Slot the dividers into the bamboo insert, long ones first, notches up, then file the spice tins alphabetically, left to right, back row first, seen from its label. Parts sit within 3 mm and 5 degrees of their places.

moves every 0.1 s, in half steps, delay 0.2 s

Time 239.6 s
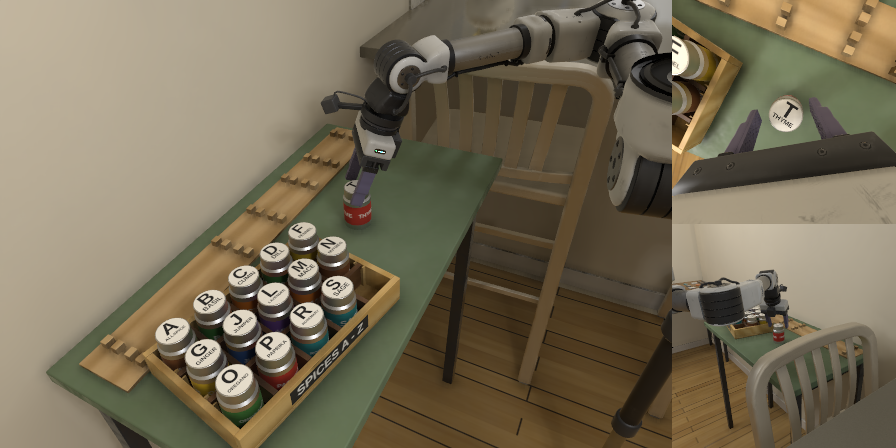C538 R500628434469595497490499600067e609572456

R506482501504500469500
R504486500503500475500
R502488499502500480490
R502488499500500486500
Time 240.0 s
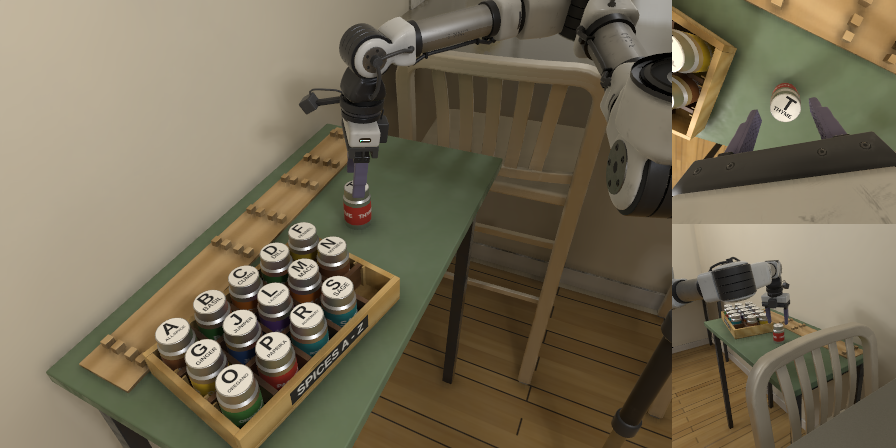C538 R501624434492600501490499599067e595561456

R500488500
R500494500501500497500
hold
hold
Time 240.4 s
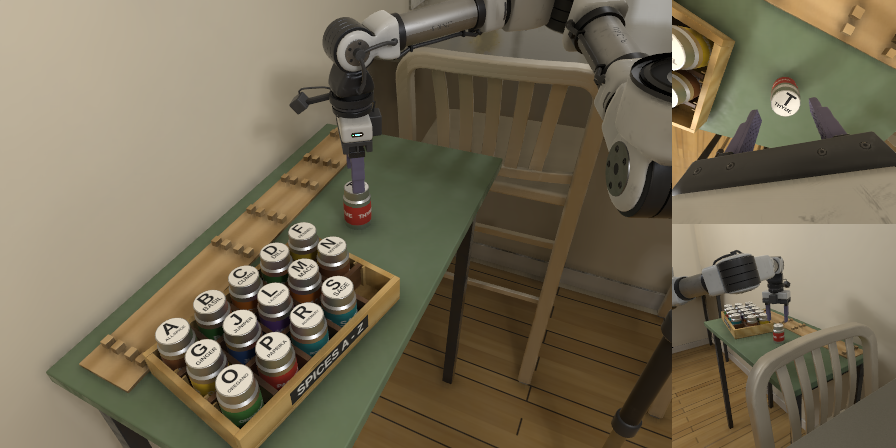C538 R501621434500600501490499599065e589557456

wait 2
R501512502
R502524503
R502536503
R501538502500500500476
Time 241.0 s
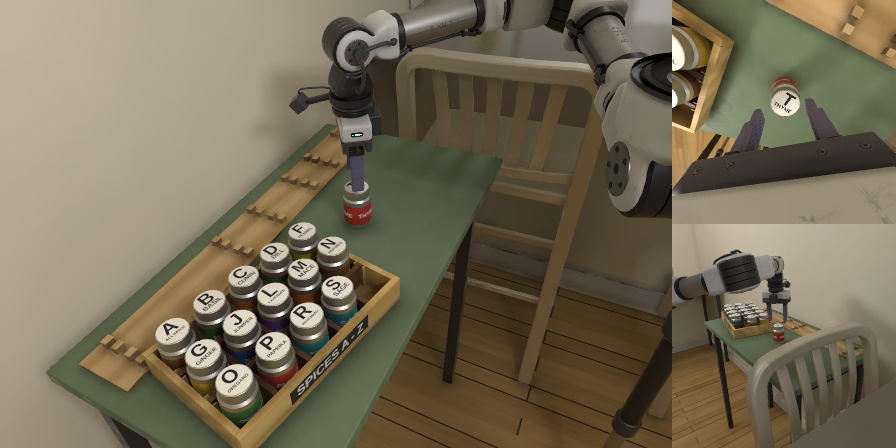C538 R501622434500600501490499599057e589557456

R500530500
R500518500
R500508500
hold
